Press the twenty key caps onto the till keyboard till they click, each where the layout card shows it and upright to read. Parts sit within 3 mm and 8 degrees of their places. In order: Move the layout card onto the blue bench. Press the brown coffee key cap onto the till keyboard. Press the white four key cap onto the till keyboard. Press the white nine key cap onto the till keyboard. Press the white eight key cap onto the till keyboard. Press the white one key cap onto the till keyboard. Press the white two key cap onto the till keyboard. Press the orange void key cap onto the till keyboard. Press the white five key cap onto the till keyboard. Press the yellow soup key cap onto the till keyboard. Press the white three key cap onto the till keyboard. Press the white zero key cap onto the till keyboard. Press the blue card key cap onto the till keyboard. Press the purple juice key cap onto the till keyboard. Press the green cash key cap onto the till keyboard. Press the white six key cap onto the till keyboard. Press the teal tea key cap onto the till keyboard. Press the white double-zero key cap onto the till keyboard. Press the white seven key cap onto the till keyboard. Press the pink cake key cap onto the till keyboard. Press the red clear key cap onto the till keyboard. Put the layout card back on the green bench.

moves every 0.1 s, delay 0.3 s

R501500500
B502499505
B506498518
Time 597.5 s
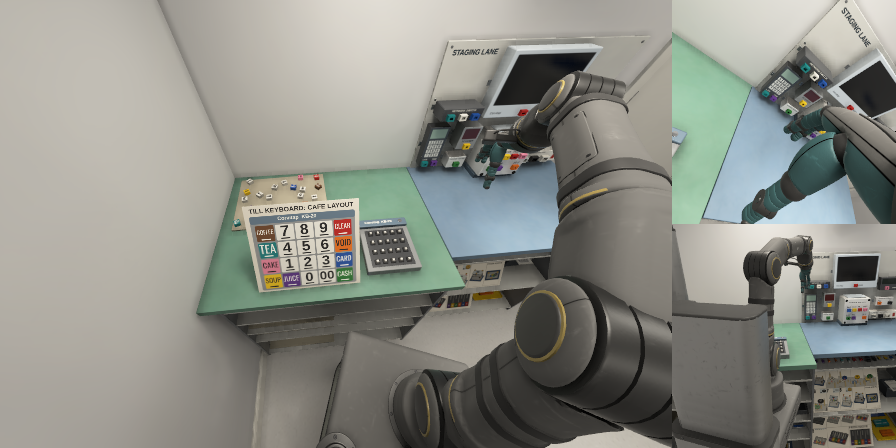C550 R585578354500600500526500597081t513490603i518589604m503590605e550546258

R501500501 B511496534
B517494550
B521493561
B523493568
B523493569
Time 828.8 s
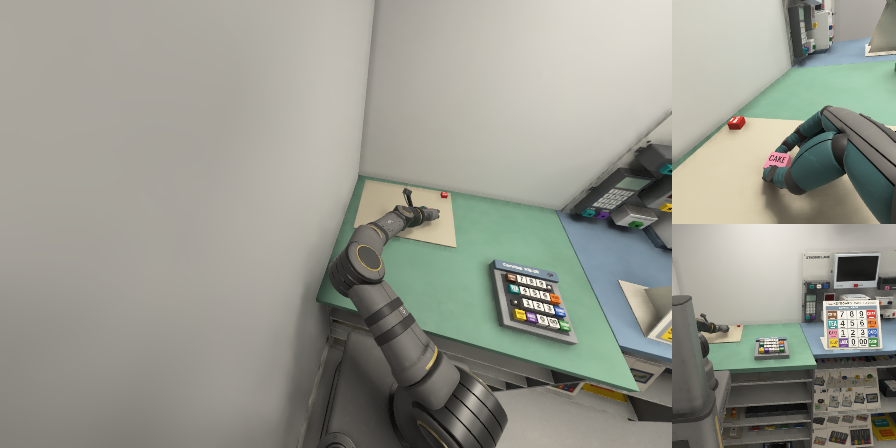C551 R586653394521558579597499475007t513525604i513553605m505537553e511598301

hold
Rt502525490i504477490
R501501500t501509498i502492498
Rt500499500i499500500
Rt500499500i499501500
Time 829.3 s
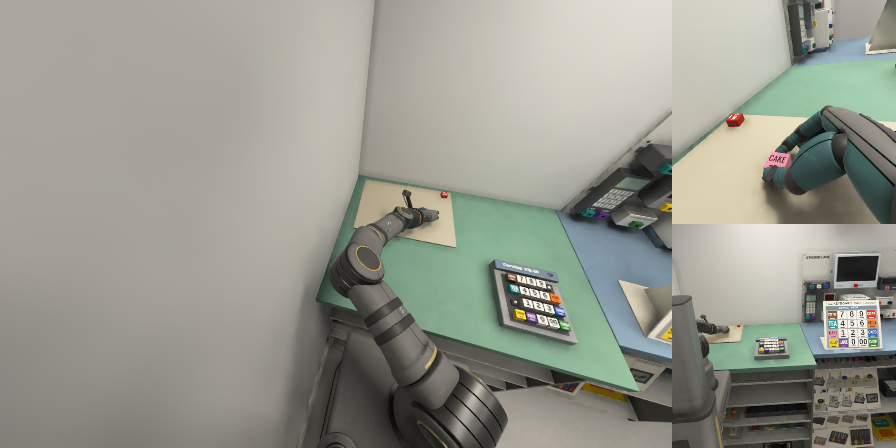C551 R586654394521558579597499475007t512525604i514554605m505537553e511598302

Rt500498500i499501500
Rt500498500i500502500
Rt500495500i500504500m500500501
Ri500504500m500499505
Rt500498500i500502500m500498506
Rm500499506
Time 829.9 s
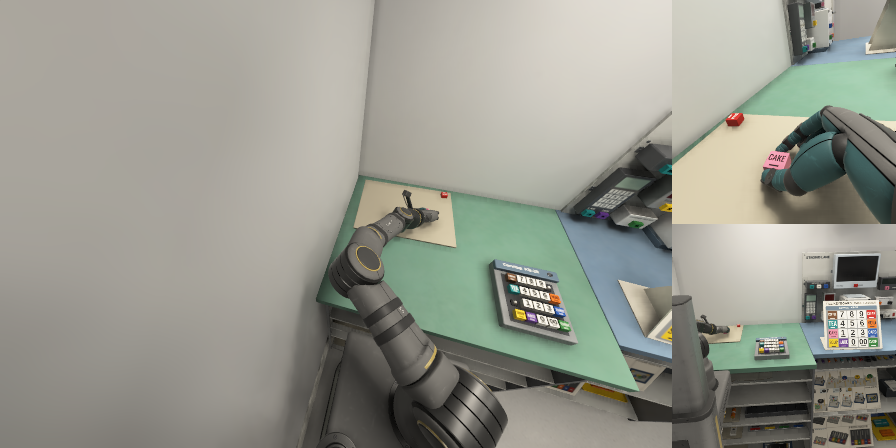C551 R586654394521558579597499475012t513522605i513557606m505537553e511599302

Ri500499500m500501505
Rm500500502
R500499500m500500502
R500493499m500500501
R501487499m500501501
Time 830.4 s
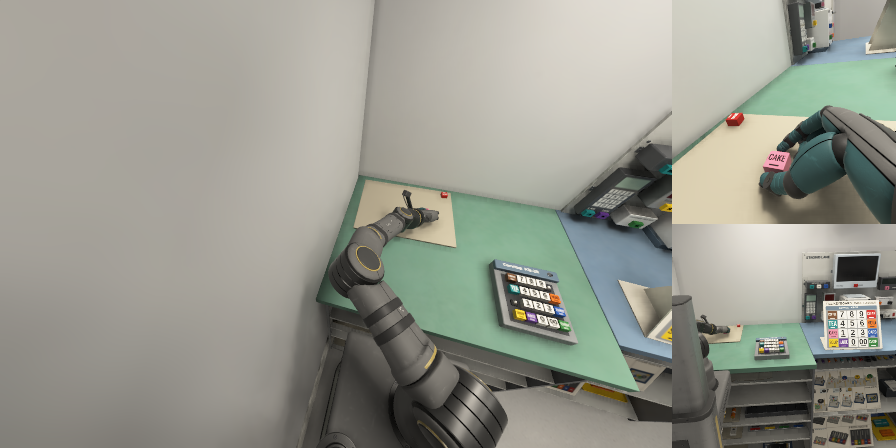C551 R586654394521558579597499475016t513519605i513559606m505536561e511599302

R501482499
R502482500498500500500
R501486500493500502500
R501491499486500504500
R500495498476499507500e534467506
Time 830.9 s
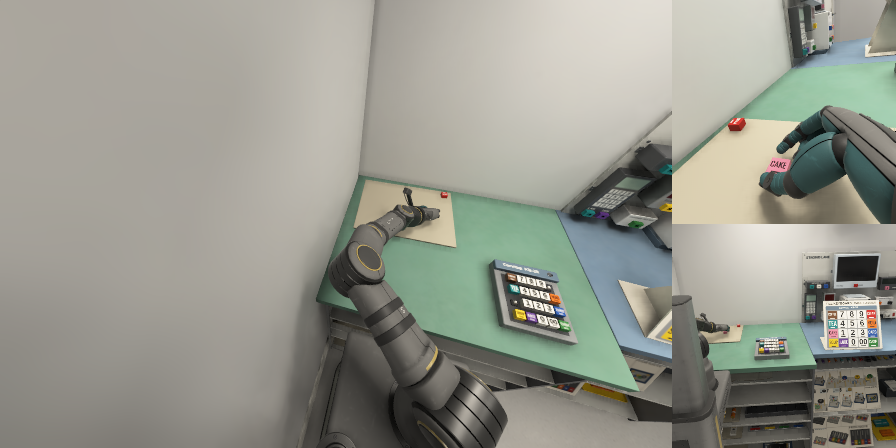C551 R586650393521558579597499475016t513519605i513559606m505537562e511594301

R500496499468499508500
R500497499463499510500
R500497499462499510500
R500498499468499509500
R500499499475499508500
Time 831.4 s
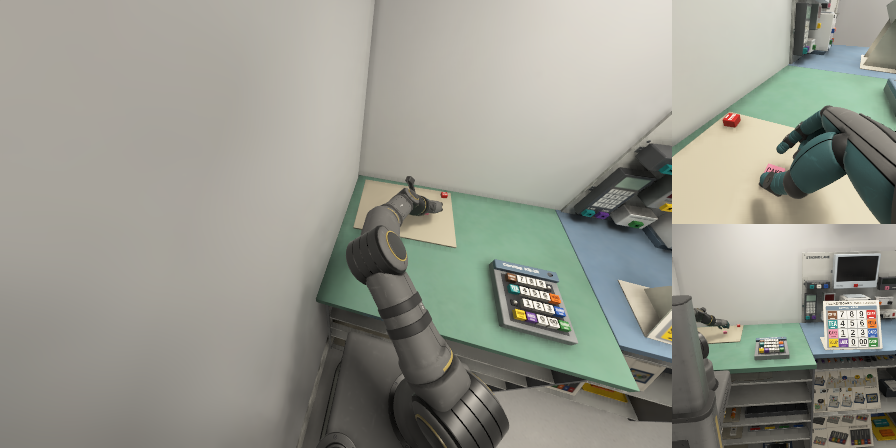C550 R585647392516581557597499475016t513519605i513559606m505537562e525583304

R501500499485499505500
R501500499
hold
hold
hold
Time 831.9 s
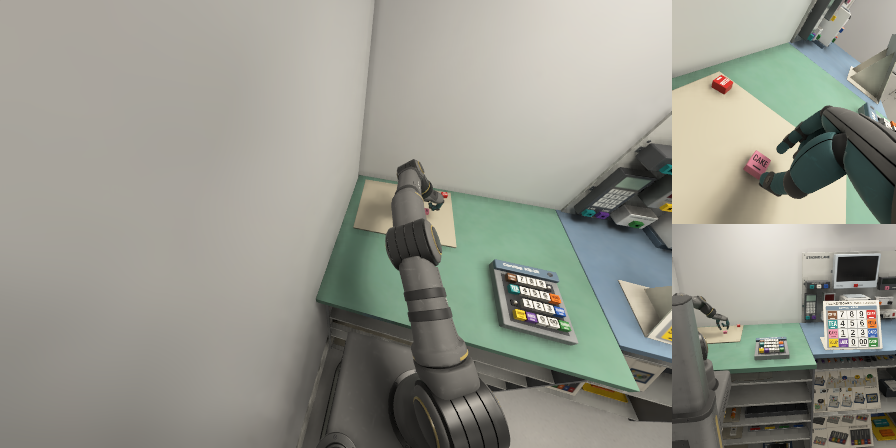C551 R585647391505598520597500477016t513519605i513559606m505537562e539589309

R502504506t500498500i500502500
R504507512501499500500t500497500i500503500
R504510511
R503510506
R501509501
R501509500
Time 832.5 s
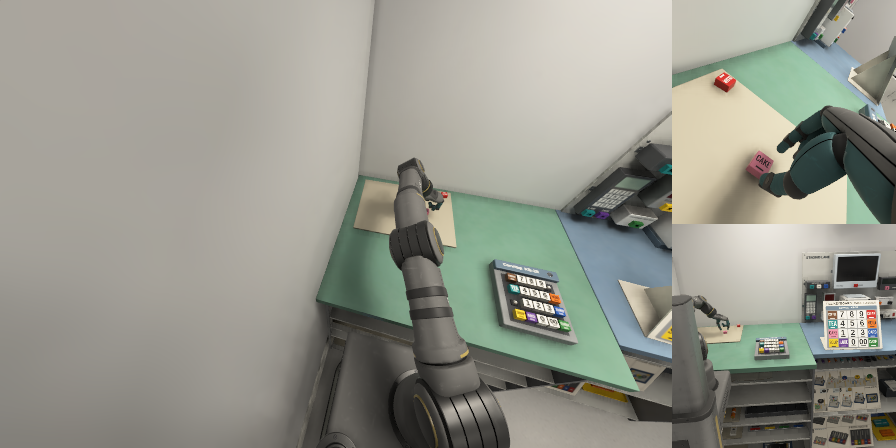C551 R586649393505598520597500477019t512517605i513561606m505537562e542594311

R500506500
hold
hold
hold
R501500499t500504500i500496500
